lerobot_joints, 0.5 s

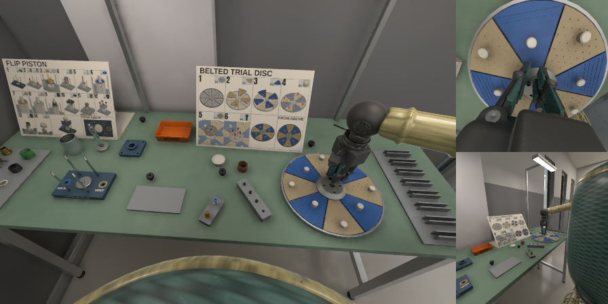R joints 104 52 72 122 -91 -82 126, 628 -202 55, 4 -7 -100, -84 -54 0, 17. Torso joints 604. Base. Head 17 47. Camera 127 22 602, 66 20 -73, 29 -96 0
{"j1.pos": 103.9, "j2.pos": 52.1, "j3.pos": 71.6, "j4.pos": 122.1, "j5.pos": -90.6, "j6.pos": -82.1, "j7.pos": 126.2, "grip.pos": 15, "t1.pos": 603.6, "forward.pos": 0.0, "left.pos": 0.0, "turn_left.pos": 0.0, "pan.pos": 16.7, "tilt.pos": 46.7}

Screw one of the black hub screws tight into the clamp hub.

{"j1.pos": 104.3, "j2.pos": 49.9, "j3.pos": 70.9, "j4.pos": 121.1, "j5.pos": -90.5, "j6.pos": -84.0, "j7.pos": 109.9, "grip.pos": 15, "t1.pos": 602.8, "forward.pos": 0.0, "left.pos": 0.0, "turn_left.pos": 0.0, "pan.pos": 16.6, "tilt.pos": 46.7}
